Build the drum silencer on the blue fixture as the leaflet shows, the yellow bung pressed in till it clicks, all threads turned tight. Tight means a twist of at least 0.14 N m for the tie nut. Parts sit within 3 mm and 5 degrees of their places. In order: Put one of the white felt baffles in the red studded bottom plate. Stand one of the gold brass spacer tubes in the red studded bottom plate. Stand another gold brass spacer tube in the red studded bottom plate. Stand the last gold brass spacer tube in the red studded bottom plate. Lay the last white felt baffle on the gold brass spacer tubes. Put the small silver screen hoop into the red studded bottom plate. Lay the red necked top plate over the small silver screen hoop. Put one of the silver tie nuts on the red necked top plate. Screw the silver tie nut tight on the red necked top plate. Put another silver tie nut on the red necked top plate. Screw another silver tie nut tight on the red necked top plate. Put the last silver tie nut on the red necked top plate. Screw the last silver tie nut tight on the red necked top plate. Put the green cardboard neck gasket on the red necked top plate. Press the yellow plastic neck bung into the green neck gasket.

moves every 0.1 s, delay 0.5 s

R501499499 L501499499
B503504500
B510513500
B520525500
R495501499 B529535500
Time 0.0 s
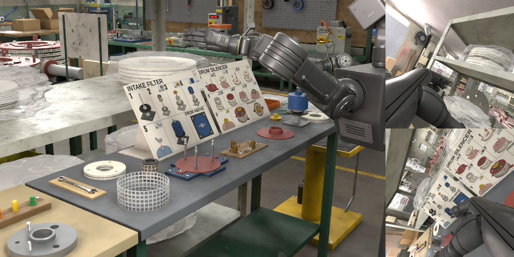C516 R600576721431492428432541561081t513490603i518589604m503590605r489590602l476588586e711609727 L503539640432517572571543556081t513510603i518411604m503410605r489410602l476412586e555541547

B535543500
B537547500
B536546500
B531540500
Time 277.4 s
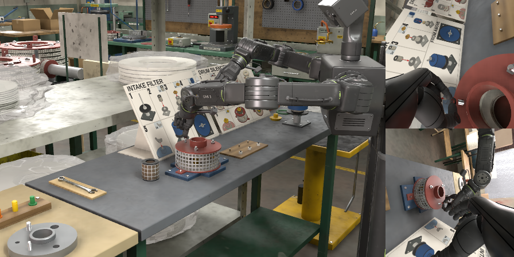C516 R526595700448584514473500404073t513497604i518582605m504581605r489582602l477582589e595572776 L492627658479598498511500401003t514473591i515452592m505462555r491464549l482465544e548571580

hold
hold
hold
L501502500t501492497i501507496m500500499r500500499l500500499
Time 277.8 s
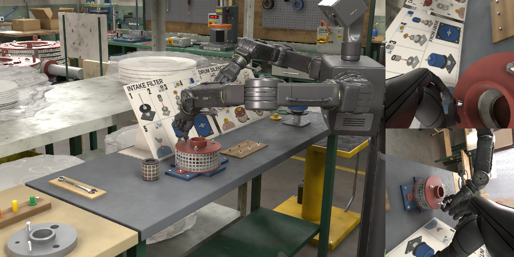C516 R526595700448584514473500404073t513497604i518582605m504581605r489582602l477582589e595572776 L492629659479598498511500401003t514473591i515452592m505462555r491464549l482465544e548572580

L501504500t502491496i502508495
Lm500500499
L501503499500503500500m500500499r500499499
L503503499500515500500t501491496i501508495
L503504499499528500500l500500499e496520510
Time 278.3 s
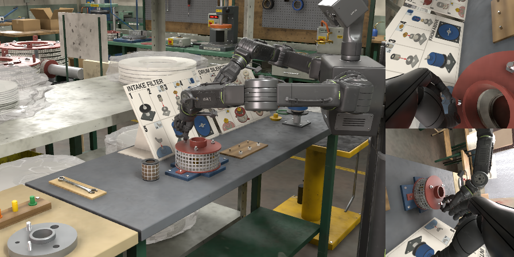C516 R526595700448584514473500404073t513497604i518582605m504581605r489582602l477582589e594572776 L492629659479598498512500401003t514473591i515452592m505462555r491464549l482465544e548572580

L503503499500540500500e495523518
L503503498500546500500
L503503498501549500500
L503503498501547500500
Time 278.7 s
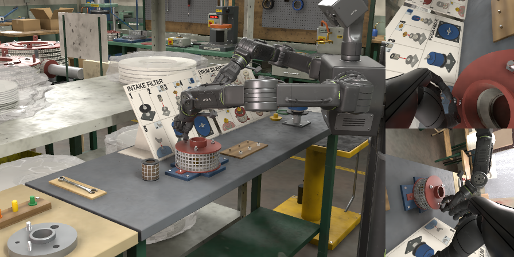C516 R526595700448584514473500404073t513497604i518582605m504581605r489582602l477582589e594572776 L491630659479598498511500401003t515473591i516452592m506462553r491464548l481465544e548572580

L503503498501535499500
hold
hold
L502502498500504500500
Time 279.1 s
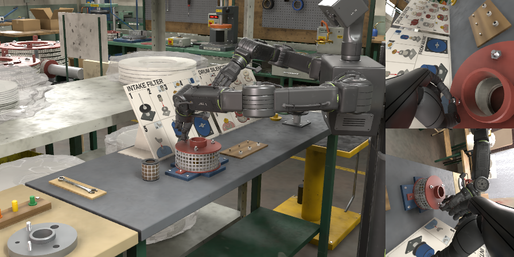C516 R526595700448584514473500404073t513497604i518582605m504581605r489582602l477582589e594572776 L492630659479598504478499402003t514472590i515451591m506462553r491464547l481465543e546578584

hold
hold
hold
Lt502494498i502507497
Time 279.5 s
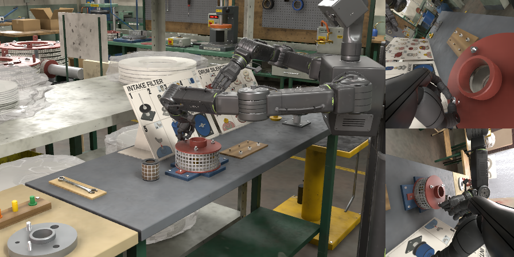C516 R526595700448584514473500404073t513497604i518582605m504581605r489582602l477582589e594572776 L492630659483598512442500419003t514472590i515451591m506462553r491464547l481465543e544582595

Lt501498499i501503499
Lt500501500i499500500
Lt500502500i499499500
Lt500503500i499498500
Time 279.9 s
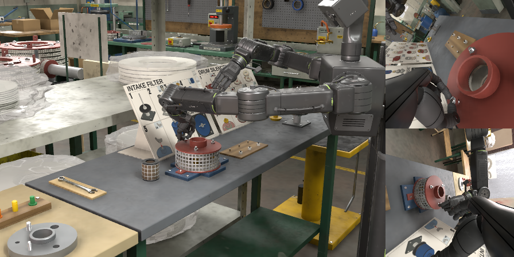C516 R526595700448584514473500404073t513497604i518582605m504581605r489582602l477582589e594572776 L492630660484598513439500421003t514472590i515451591m506462553r491464547l481465543e544582596

L501501498t500503500i500497500
Lt500504500i499494500m500500501r500501501l500500501
Lt500502500i499494500m500501505r500500503
Li500497500m500500505r500501504l501502504
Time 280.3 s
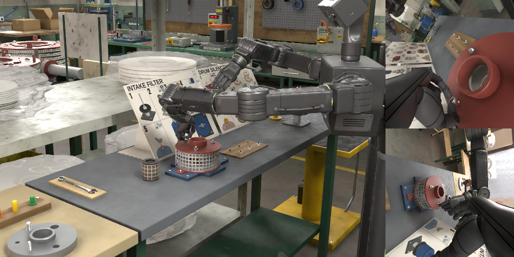C516 R526595700448584514473500404073t513497604i518582605m504581605r489582602l477582589e594572776 L492630659484598513439500421003t514472590i516451591m506462553r491464547l481465543e544582596

Lt501500500m500500505l501501503
Lm500500505r500502504l501501504
L501498499l501500503
L500497498r500501503l500501503
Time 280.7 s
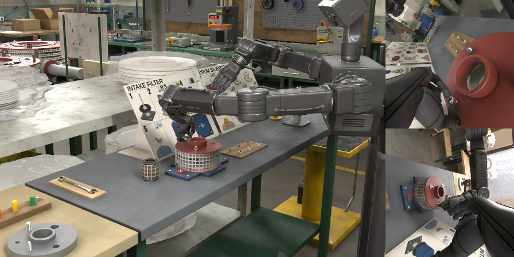C516 R526595700448584514473500404073t513497604i518582605m504581605r489582602l477582589e594572776 L492631659484598513439500421009t514476590i515447592m506462553r491464547l481465543e544582596

Ll500500501
Ll500500501
Lr500500501
hold
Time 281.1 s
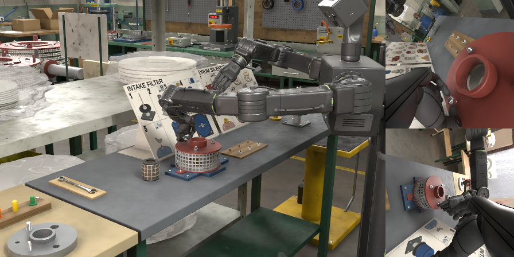C516 R526595700448584514473500404073t513497604i518582605m504581605r489582602l477582589e594572776 L492631659484598513439500421011t514477590i515444592m506463560r492465552l482467547e544582596

hold
hold
Rt500499500i499502500m500488498r500494500l500499501
Rt500496500i497504500m500466485r500471493l502483504
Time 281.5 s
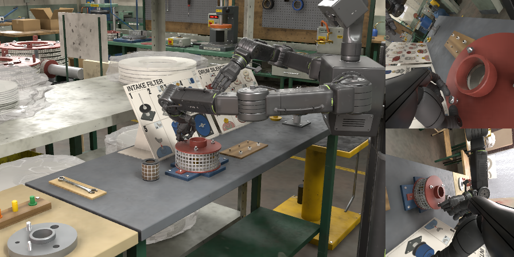C516 R526595700448584514473500404073t513497604i518582605m504581605r489582602l477582589e594572776 L492630659484598513439500421011t515477590i515444592m506463562r492466555l482467550e544582596

Rt500494499i496506499m501461469r501455474l505459495
Rt500495499i496504499m502472462r502462461l506453472
Rr502483463l503472461
Rr501497480l501492470
Rt500499500m500499496l500502488
Rr500500498l501500497
Rr500500498l500500498 L502495499
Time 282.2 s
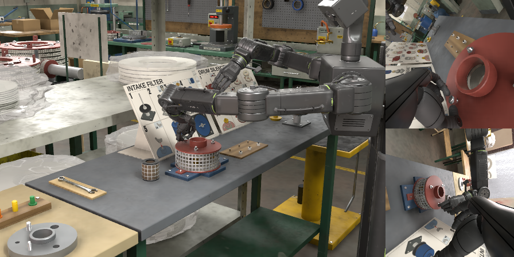C516 R526595700448584514473500404062t513493604i515587605m504548590r490551593l479561592e594572776 L492630659484598513439500421011t515477590i515444592m506463562r492466556l482467550e544582596

L502486499
R497501495500500499500t500505501i500495501l500501498 L500475497500498501500e500486497
R489504489499499497500t500509500i500490499 L498465492500496502500e501481491
R478509480498498494500t500511495i500489494l500500499 L495463484501491504500e503479479
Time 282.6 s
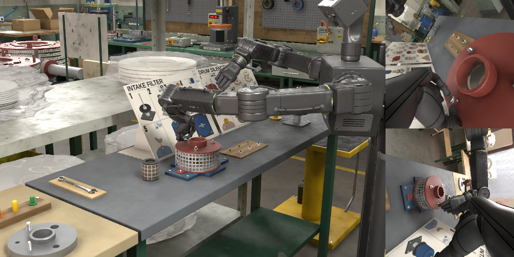C516 R526595700448584514473500404061t513489603i512589604m505537563r492534557l482533553e594572776 L492630659484598513439500421011t515477590i515444592m506463562r492466556l482467550e544582596

R467514470497497491500t500513489i500488488 L491466474502486506500e506483467
R461519462497497489500t500512488i500489489 L488472466503481508500e509485458
R457522455497496488500t501512491i501490493 L487476461503478509500e514486453
R458526452497496488500t501511496i501490498 L487480459503477509500
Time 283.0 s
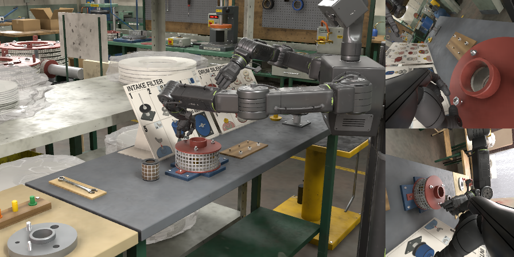C516 R525595700448584514473500404059t513491604i512587604m505537562r492534555l482533551e594572776 L492628659483598513439500421011t515477590i515444592m506463562r492466556l482467550e544581595

R459528450497496488500t501509498i501490499 L488482458503476509500
R461531449497496489500t500504500i501495500 L489484458503476510500
R463532448497496489500t500501500i501496500 L490486458503476510500
R466533450498496490500t500499500i500498500 L491489458502476510500
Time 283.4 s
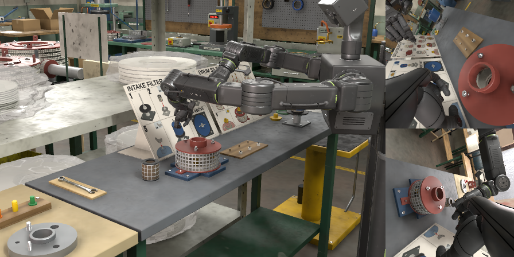C516 R517599693455589511476500403033t513507595i513570594m505537562r492534555l482533550e584572769 L489617653477597512449498414011t515477590i515444592m506463562r492466556l482467550e546575587

R471534453498497490500t500501500 L491491458502476510500
R477533460498497492500t501504500 L492493458501477510500e522492469
R483529469499498494500t500501499i500498499 L493494459501477510500
R490522479t500506498i501493497m500500498r500500499l501500499 L495496459501477510500
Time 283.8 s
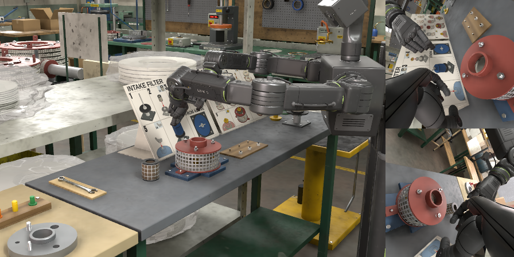C516 R503609676469595506481500402016t514518591i514558592m505537562r492534555l482533550e570576754 L484611638463593506476497403011t515477590i515444592m506463562r492466556l482467550e551571572

R495513489t500501500i500499500m499500500r500500501l501500500 L496498461500478510500
Rt500505499i500497499m500500499r500500499l500500499 L497499465500480509500
Rt500499501i499504502m500500501r500500501l500500501 L498499472500484507500
L499499481500488505500
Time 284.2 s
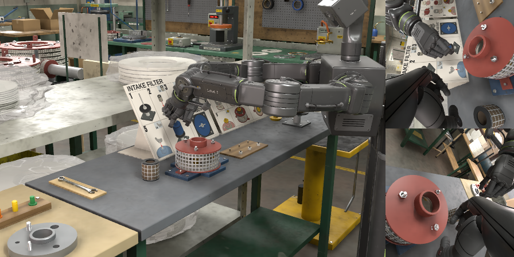C516 R494619662479598503484500401014t514520591i514557592m505536562r492534555l482533550e560581735 L480608625453588497501497400011t515477590i515444592m506463562r492466556l482467550e558569561

Rt500498501
Ri500501500
hold
Rl500500499
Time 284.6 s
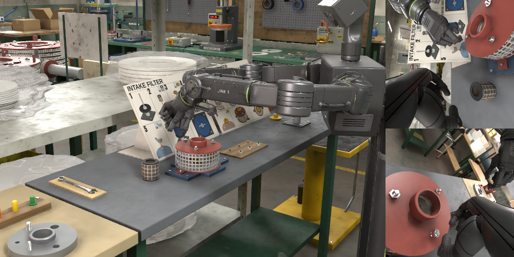C516 R492624658481598503485500401008t514524590i515553590m505536561r492534555l482533550e558584728 L478608612447583486524499403011t515477590i515444592m506463562r492466556l482467550e565567553

hold
hold
hold
hold
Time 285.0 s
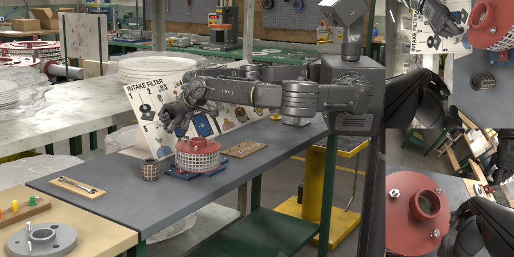C516 R492624658481598503485500401012t514522591i514556592m505536562r492534556l482533551e558584728 L478608609445582482532500405011t515477590i515444592m506463562r492466556l482467550e567567550

R502499502
R502499503 L502498502
hold
R501499502
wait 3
R502505501
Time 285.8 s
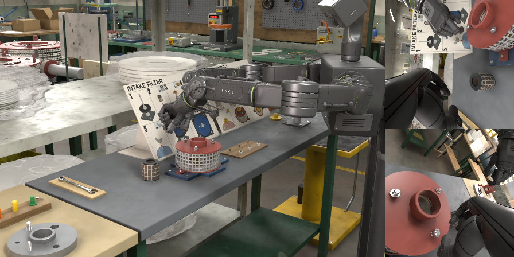C516 R492624658481598503485500401012t514522591i514556592m505536562r492534556l482533550e558584728 L478608609445582482532500405011t515477590i515444592m506463562r492466556l482467550e567567550

R502510501
R502514501
R501515501e500505498
R501514501
R501513501499500500500
R502509501
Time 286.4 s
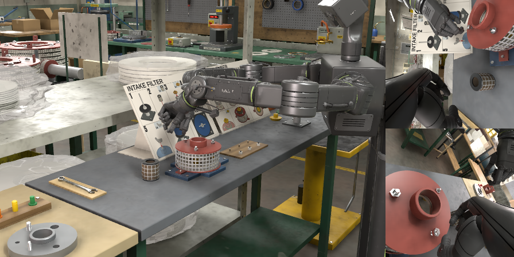C516 R492624658481598503485500401012t514522591i514556592m505536562r492534556l482533550e558584728 L478607609445582482532500405011t515477590i515444592m506463562r492466556l482467550e567567550

hold
hold
hold
hold
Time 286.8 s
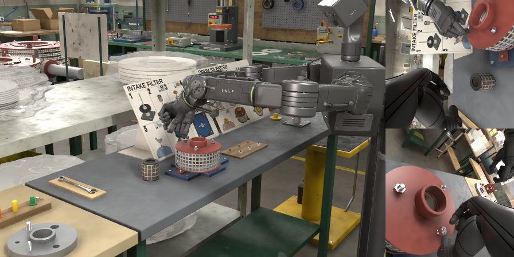C516 R492629658481598503485500401012t514522591i514556592m505536562r492534556l482533550e558586728 L478607609445582482532500405011t515477590i515444592m506463562r492466556l482467550e567567550

R501499501500501500500t500503500i500497500
R501499501500505500500t500505500i500495500
R501500501501523500500
R502500501501543500500i500496500
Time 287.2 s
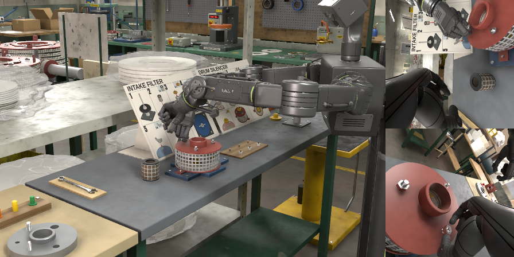C516 R492631658481598503485500401012t514522591i514556592m505536562r492534556l482533550e559587728 L478607609445582482532500405011t515477590i515444592m506463562r492466556l482467550e567567550

R502499500500560500500t500497500i500499500
R503499500499568501500t501506496i502491495m500500499r500500498l500500499
R502498499498572502500t503516491i504483489m500500497l501500498
R501498500499567502500t503519489i504482487m500500498e493489471
R501497500499532502500t502513493i503486491
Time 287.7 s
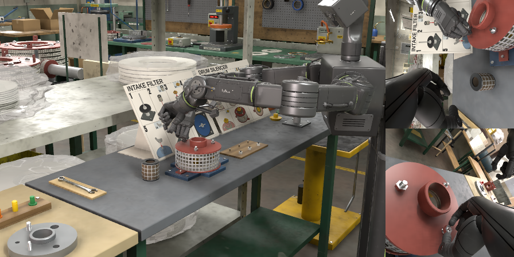C516 R492631658482598504479500402006t514526591i515553592m505536562r492534556l482533550e559587729 L478607609445582482532500405011t515477590i515444592m506463562r492466556l482467550e567567550

R501498500499489502500t501503498i501496497m500500502r500500501l500500501
R501498500499454501500t500497501i499503500
R501498501499435500500t500496501i499505500
R500498501499429501500t500495502i499505501m500500501r500500501l500500501
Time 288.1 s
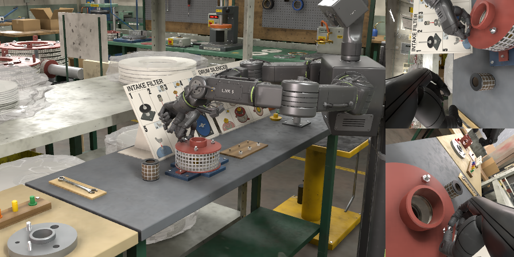C516 R493632659490598516424502435002t514528589i515550591m505536561r492534554l482533549e558581729 L478607609445582482532500405011t515477590i515444592m506463562r492466556l482467550e567567550

R499498501498430502500t500502501i500501501
R499498500497448502500t501509497i501492497m500500499r500500499
R500498500497473501500t500502500i500498500m500501500r499500500
R501498500498508501500t500502498i500497498r499500500
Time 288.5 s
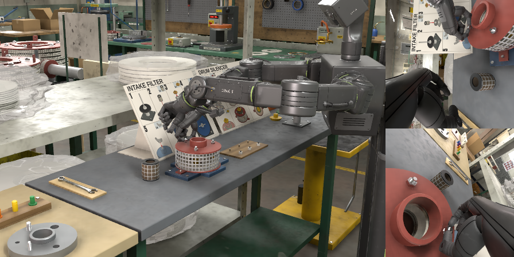C516 R493632659491598516417501445003t515528589i515551591m505536561r492534555l482533549e558580728 L478607609445582482532500405011t515477590i515444592m506463562r492466556l482467550e567567550

R502499500500537500500t501511494i502490495m500500499r500501498l500501498e500482507
R502499500500558500500t503519488i504483489m500500497r501500497l501500498
R503499500500568500500l501500498
R503499499499573501500t502518490m500500497r500500498l501500498
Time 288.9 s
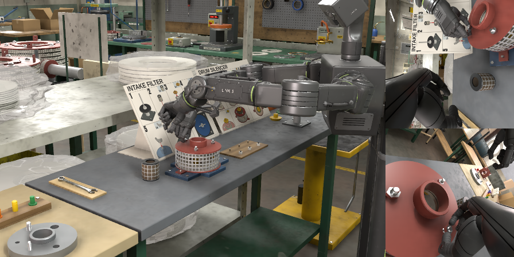C516 R492631659483598507472502404004t515528590i515553591m505536562r492534555l482533550e559586729 L478607609445582482532500405011t515477590i515444592m506463562r492466556l482467550e567567550

R503499499499568502500t501512494i503488494
R502499498499532503500t500504498i501495498m500500501r499500500l500500501e496494485
R502499498499489502500t500499500i498500500r500500501
R501499499500453501500t502498500i495502500
